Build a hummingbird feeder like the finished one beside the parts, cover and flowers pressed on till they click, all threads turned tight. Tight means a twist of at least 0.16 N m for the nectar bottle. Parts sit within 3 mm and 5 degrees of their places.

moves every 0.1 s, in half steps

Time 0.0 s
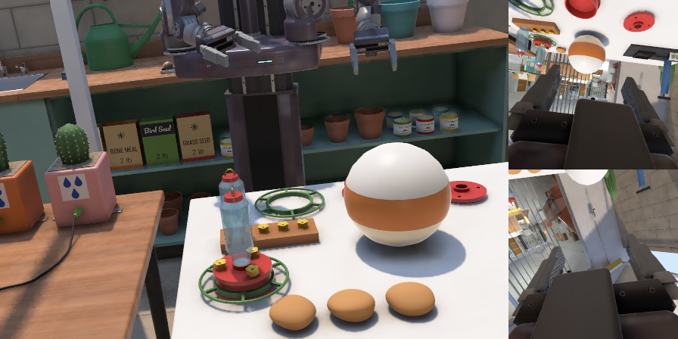C520 R487561605564526428577486563094e446479665 L576587648494562422600498490094e574483693

R498500500 L498498500
hold
R498498500
hold
L498498500500500500460
R494502497508504495500 L494504497504510498460
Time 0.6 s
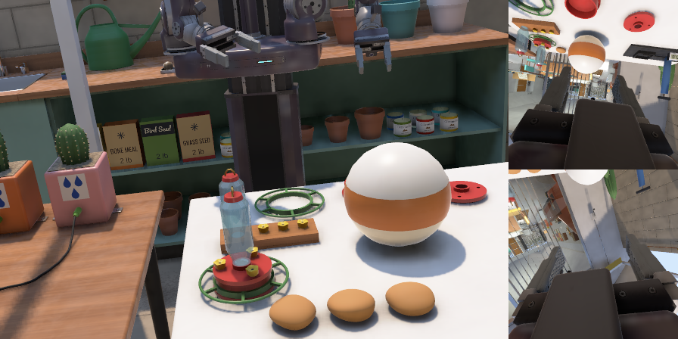C520 R487561605564527428577485562094e446479665 L576587648493562422599498490054e574483693

R489510489521512486500 L483512492511524493460
R482518480537524474500 L470522483519544486467
R475526473554536464500 L461530478526562481500
R470530467562544457500 L455534477528576481500
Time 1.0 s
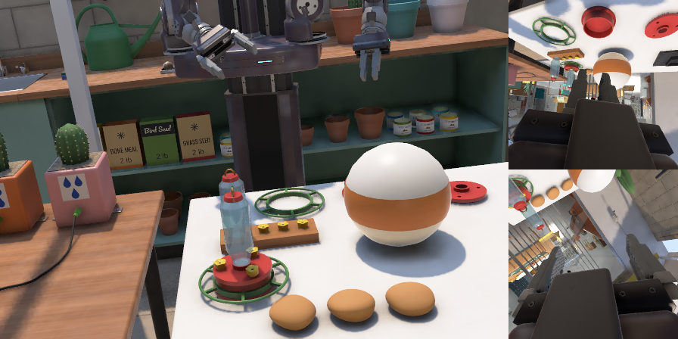C520 R483565600555537426580452535094e446478664 L569593644474575439588492453021e574482682

R468532465563550453500 L453536477528584481500
R468532467561554451500 L455536479526586481500
R469530469557558452500 L457534478524586483500
R467530471555562452500 L460532480523588486500
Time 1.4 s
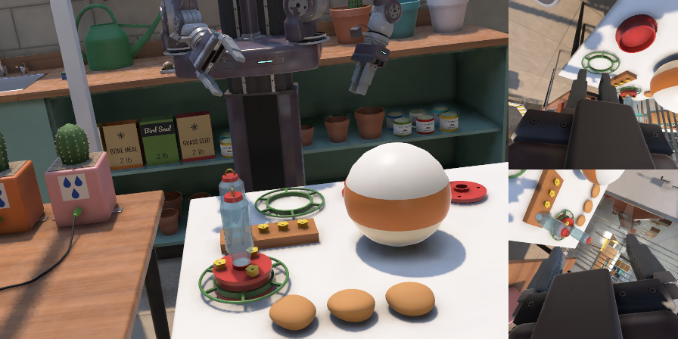C520 R477573593541554426558423476094e447477661 L561601639457588480540498408021e573482661

R469528473551564452500 L462532480521588488500
R469528473547566451500 L465534476510586481500
R469526473545568451500 L467536471493584475500
R469526475543570453500e501502492 L466536467483584472500e443510422
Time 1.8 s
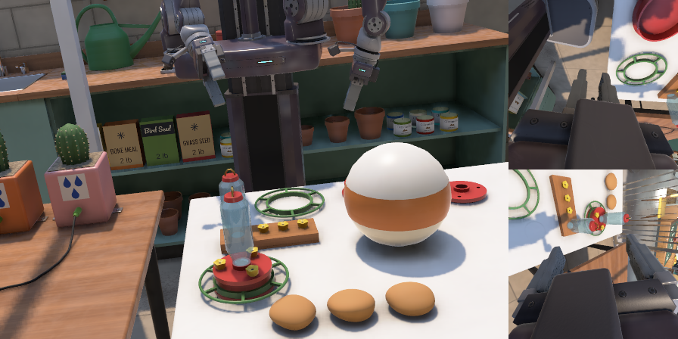C520 R471579586527568432505428430094e448478657 L554609632470595508476500403021e565486640

R471526477539572456500 L468536467483586470500
R478520482532562462500 L475530473487572475500
R483514488521544472500 L482520478490552483500
R487508491516534480500 L488514483493538487500
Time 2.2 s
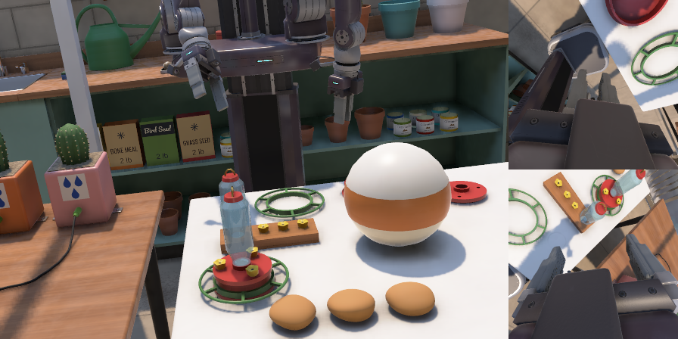C520 R466584582518577438458449425094e448480653 L548616625491599510433501426021e552489627

R489508493514532482500 L491512487495534487500
R489508493514530482500 L488512483495534488500
R487510491514534480500 L483518476489536489500
R485514490516540478500e499504494 L476526466481542492500e459526476
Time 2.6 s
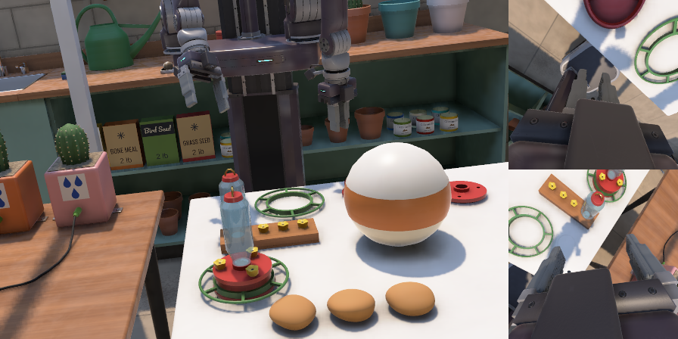C520 R464586580514581443433466434094e448481650 L545620620502600504415504447021e545492620

R483514490518544478500e501506474 L470528461475544495500e479516488
R483512488518546478500e502500480 L465530455471544495500e461536478
R485514488518550476500e499510474 L458536448465548494500e476522484
R482516486520554476500e499512472 L452540443461552496500
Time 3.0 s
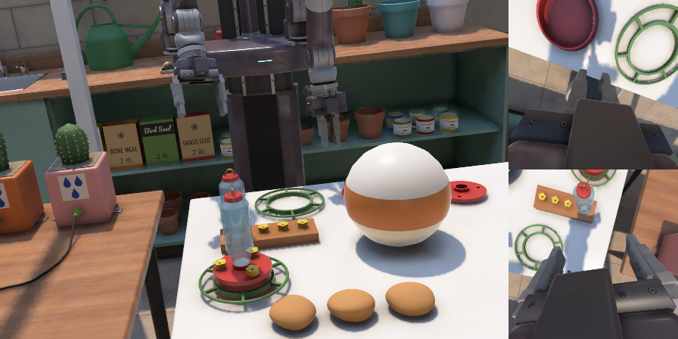C520 R461590577509587451409487461094e448482645 L536627609503598480402499480021e536501615

R485514488518550478500e497512474 L454544443461548496500
R487510491512540483500 L460548446465540496500
R489506495507526489500e497506494 L473546457475526497500e480574462
R496500498 L487542473
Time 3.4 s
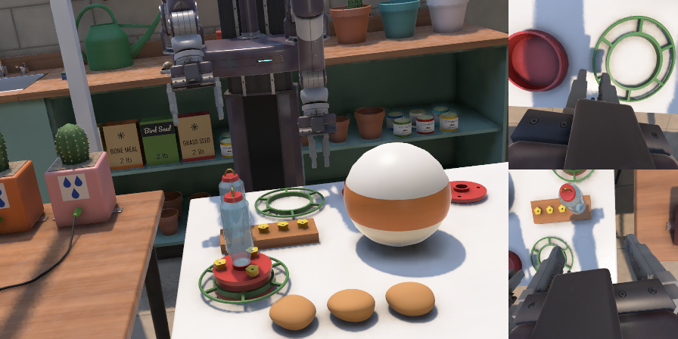C520 R458592574507590457401500485094e448485642 L528638598498592461400500505021e529516609

L499530486496502500500
L502512496
hold
hold
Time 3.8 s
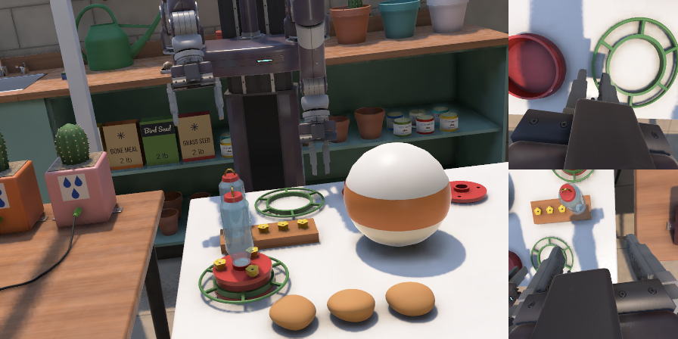C520 R459592574507590457401500485094e448485642 L529641597497591460400500506021e529520607

hold
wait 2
R500498504 L500496502
R500496504
hold
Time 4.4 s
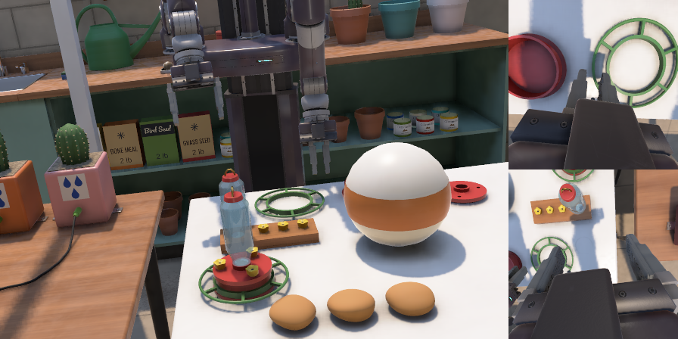C520 R459592575507590457401500485094e448485642 L529640597498591459400500506021e529520607

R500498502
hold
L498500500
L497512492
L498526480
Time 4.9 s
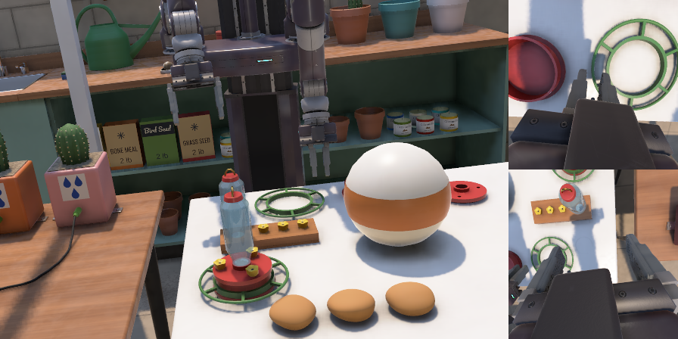C520 R459592575507590456401500485094e448485642 L528642595498591460400500506021e529521607

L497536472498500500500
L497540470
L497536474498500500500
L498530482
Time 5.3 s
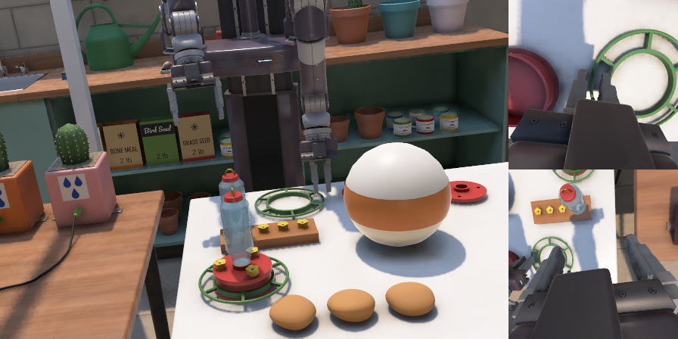C520 R459592574507590457401500485094e448485642 L528651589498591459400500506021e529529605

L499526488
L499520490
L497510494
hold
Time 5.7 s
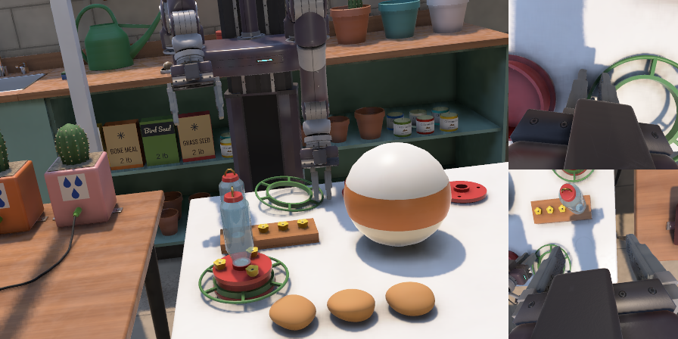C520 R459592575507590456401500485094e448485642 L528654586497591458400500505020e529533604

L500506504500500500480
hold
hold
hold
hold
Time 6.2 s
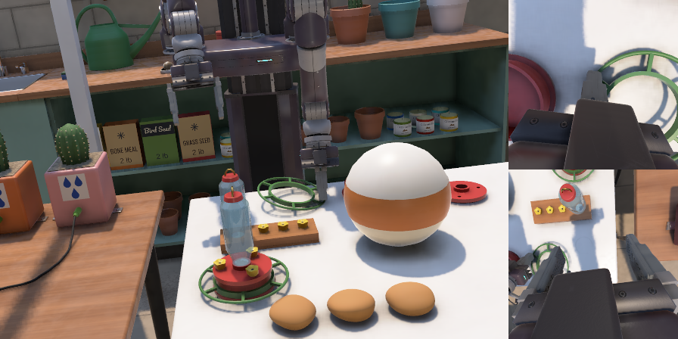C520 R459592575507590456401500485094e448485642 L528654587497591458400500505000e529534604

hold
L499486506
L499468510
L492458517500504500500
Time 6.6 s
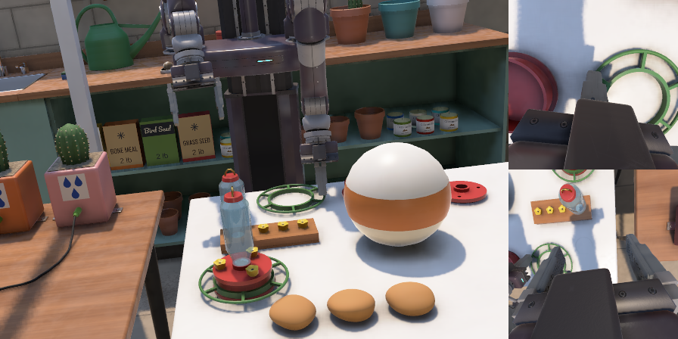C520 R459592574507590457401500485094e448485642 L528650588497591458400500506000e529530605

L481456528500510498500
L461462546499528494500
L442468563501544490521
L429470572499554488500
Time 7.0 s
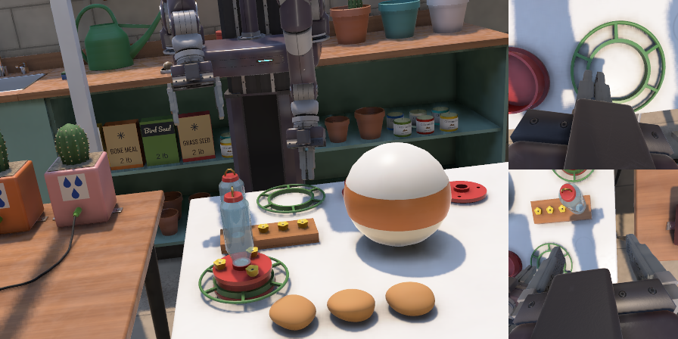C520 R459592575506590457401500485094e448485642 L518643599492591459405505529019e521523607

L424472577499560488500
L424472579499564488500
L426474576499564490500
L436490559497554492500
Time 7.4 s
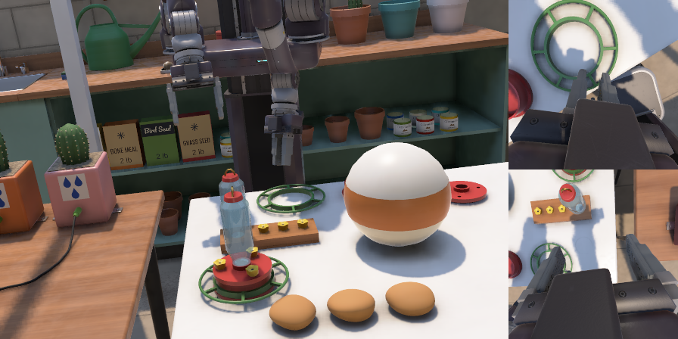C520 R458592575507590457401500485094e448485642 L501637615483592464428514568021e503520615

L450506540497540494500
L467522516500522498500
L484528498
L494518497
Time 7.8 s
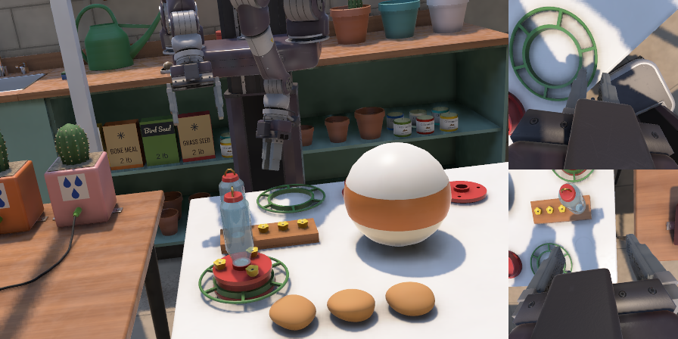C520 R458592574507590457401500485094e448485642 L495642617480592465438515577021e495524618

hold
hold
hold
L493518495500498502500
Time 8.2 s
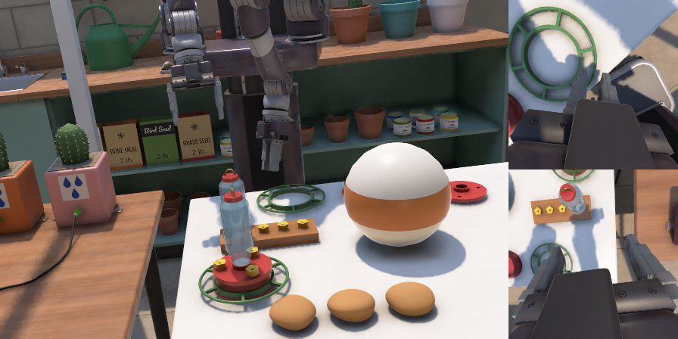C520 R458592575507590456401500485094e448485642 L495643617479592466438515577021e495524618

Re500502500 L484536486500496504500e491538489
L482542484501496506500
L484540486500496504500
L489534489
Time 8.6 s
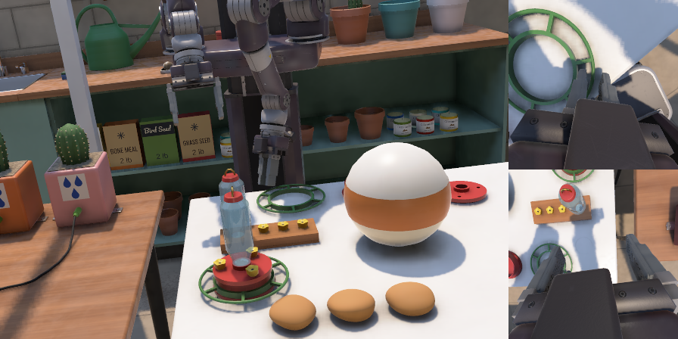C520 R458592574507590457401500485094e448485642 L491652613478591465435513575021e493533616

L491526491
L495514494
L500504500
hold
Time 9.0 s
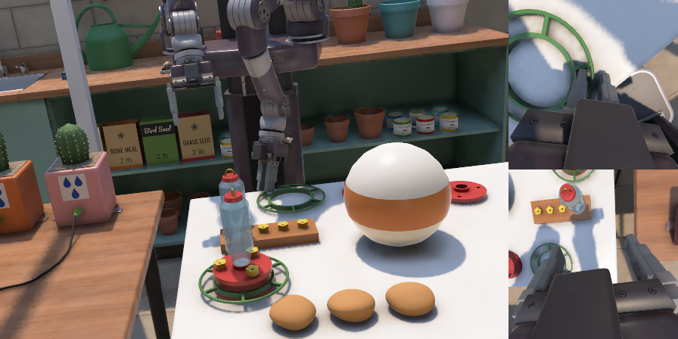C520 R458592575507590457401500485094e448485642 L490655612478591465435513575021e493536616

L500498502500500502479
hold
hold
hold
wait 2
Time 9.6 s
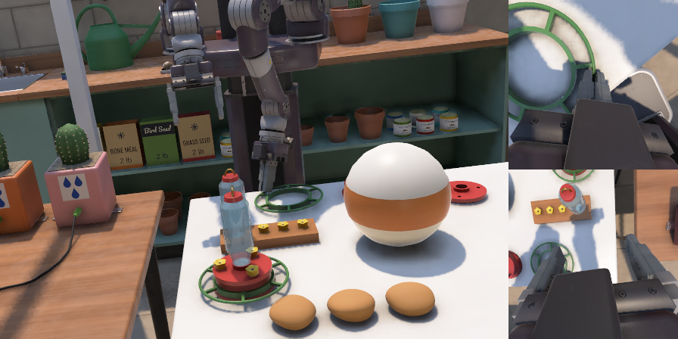C520 R458592575507590457401500485094e448485642 L490655612477591466435512575005e493536616

L500480502
L502460500
L512450497500496500500
L525446491498490500500
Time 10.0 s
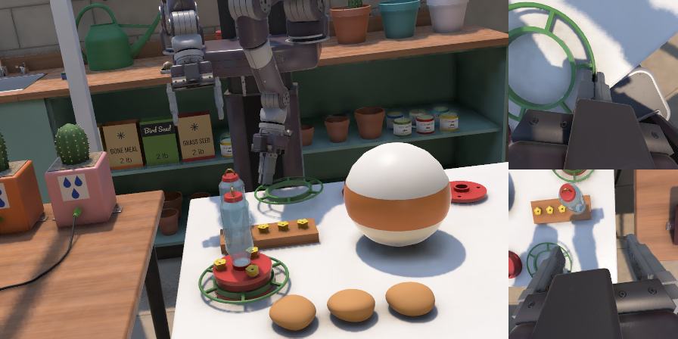C520 R458592575507590457401500485094e448485642 L491648612477591465434512575005e495529616

L554446480496480500500
L583450471496466500500
L606462473494458501500
L616474477494454501500
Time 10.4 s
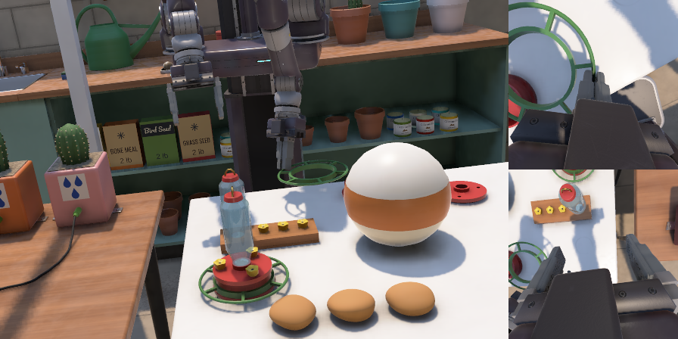C520 R459592575507590456401500485094e448485642 L508638606485590459420513558005e510520611

L618480479494452499500
L613484482494454499500
L583506489496466498500
L550530497498478498500
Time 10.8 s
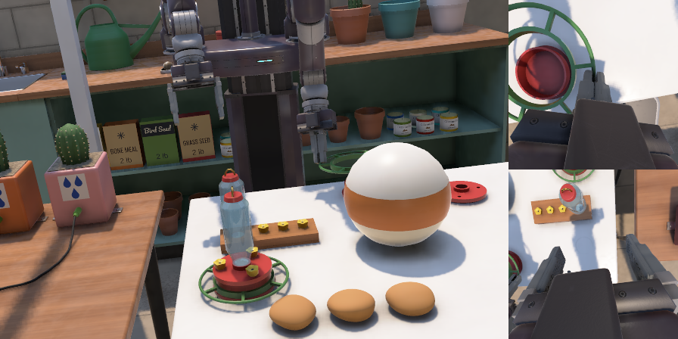C520 R459592575507590456401500485094e448485642 L530636602498588453406514530005e531520609

L522540500
L506536501
L500522504
L498506504
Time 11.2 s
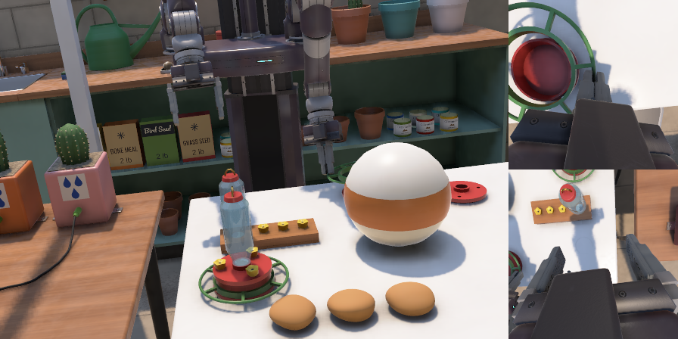C520 R459592574507590457401500485094e448485642 L533643602501588453405515526005e533528607

hold
hold
L507504505496500504500
L513508509495500511500
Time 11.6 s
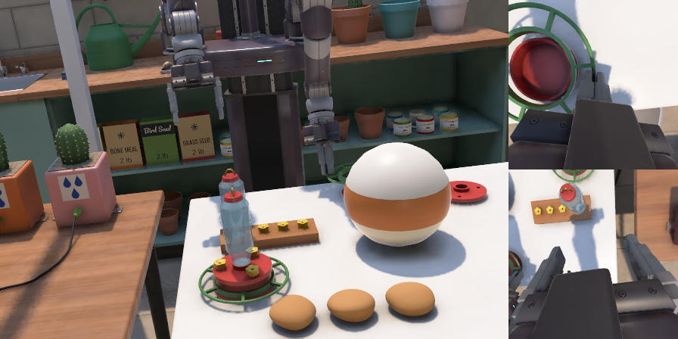C520 R459592575507590457401500485094e448485642 L534644603499588452404514526005e535529607

L511508507
L505508506
L500506502
L498504500
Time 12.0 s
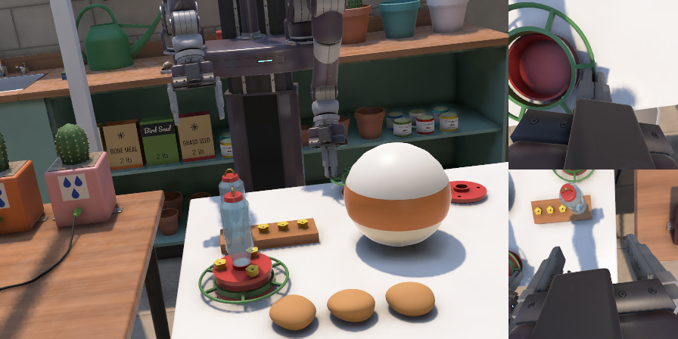C520 R459592575506590457401500485094e448485642 L536646603496587451404511526005e540532607

L498502498
L500500496
L500502496
L500502498
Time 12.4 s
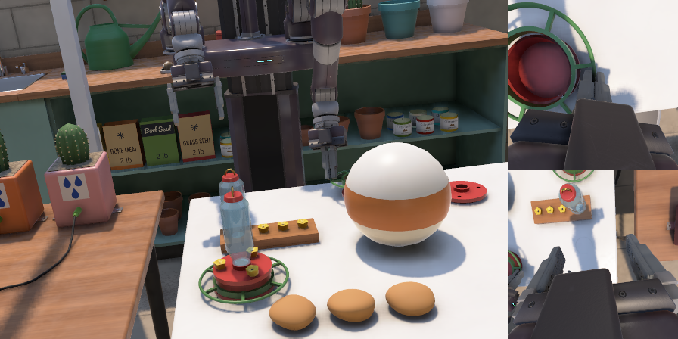C520 R459592575506590457401500485094e448485642 L535647602496587451404511526005e540532607

L498502500502500500500
L498504498504500502500
L500506498506500501500
L500508500510500499500
